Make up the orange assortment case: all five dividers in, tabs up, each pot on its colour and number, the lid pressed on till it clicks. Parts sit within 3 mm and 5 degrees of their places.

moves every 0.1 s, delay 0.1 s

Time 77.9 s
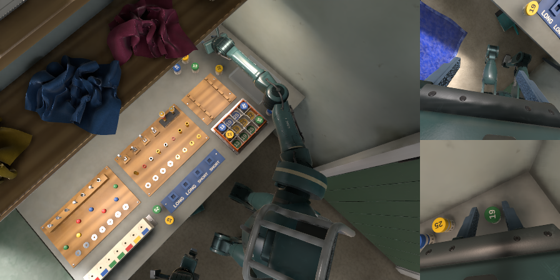C576 R496792444464571561586499551044e560743351 L478754200501600500539500592110e468712127

R500513500
R499507500500500500486
hold
hold
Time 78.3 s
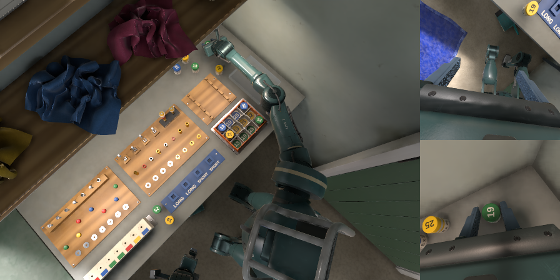C576 R495797445464570561586499551035e559745351 L478754200501600500539500592110e468712127

hold
R500500500500500500493
R500493500500500500504
R500484500
R501469499500499500500 L500500500
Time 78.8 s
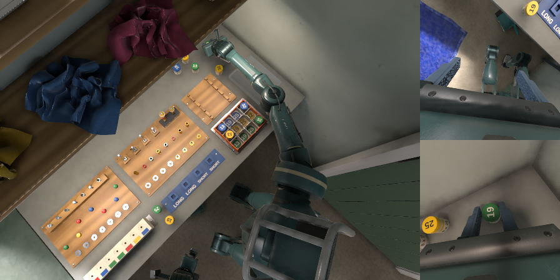C576 R495795444464571561586499551035e560744351 L478754200501600500539500592110e468712127

R502461495500497500500
R505471480500487500500
R508487465500477500500
R513497453500469500500
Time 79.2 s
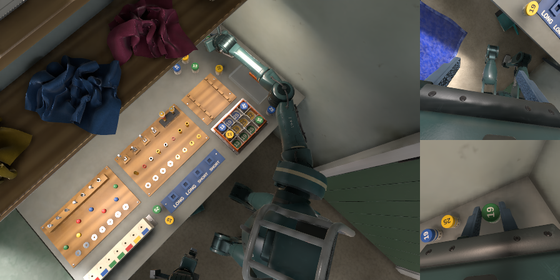C576 R497783439457571557579499561035e576738353 L478754200501600500539500592110e468712127

R514499443500464501500
R516500437500460500500
R517500436499459500500
R518500435499459500500
